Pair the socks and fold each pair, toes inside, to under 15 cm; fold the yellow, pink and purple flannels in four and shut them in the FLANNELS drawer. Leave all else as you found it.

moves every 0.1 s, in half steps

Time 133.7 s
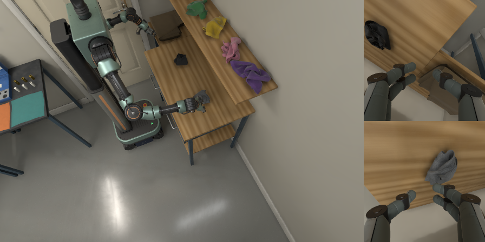C564 R515806429532582548451471582029t500477645i512522647m488523647e418748387 L422799593550587505431535564028t500523645i512478646m488478646e316767584

R497498501
hold
hold
R475504531497502497500t500493500i500506500m500506500 L507508494506506500500t500504500i500496500m500496500
R453510561492506493500 L514518486513512501500
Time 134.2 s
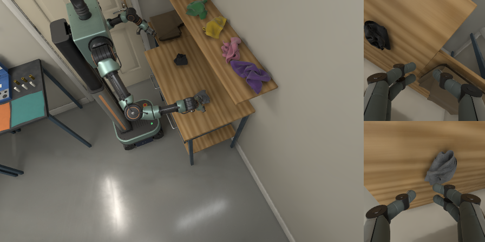C564 R513806432533582547451472583031t500475645i512523647m488524647e417748387 L423800593549587506432534565030t500524645i512477646m488477646e317769581

R441512576490508492500t500495500 L515522482517516500500
R442512576492508493500 L515522482517516500500
R442514576492506493500 L517522483517516500500
R443514574491506495500i500501500 L518522486517516500500
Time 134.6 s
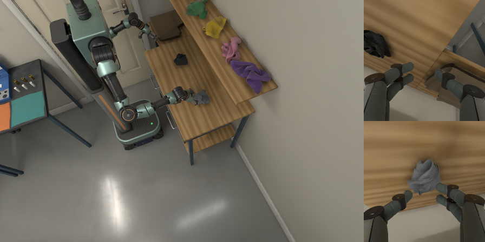C564 R501809447540583539454481587041t500470645i512528647m488529647e407756389 L427805589550586511441525576036t500527645i512474646m488474646e323776564

R445512575491506495500 L518522486517516500500
R442512576490506492500 L517522485517514500500
R443512574490506492500 L515522484515514499500
R442514576490508492500 L515524482516516502500
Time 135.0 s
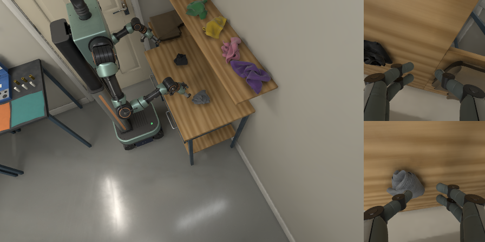C564 R490813463546583532458489590041t500470645i512529647m488529647e394770406 L431810586551584515450515585036t500527645i512474646m488474646e328777550

R445512575490506492500 L517522483517516500500
R443514574492506493500 L519522484515516499500
R443514574491506495500 L517522485515516499500
R446512571491506495500 L515520484515514499500
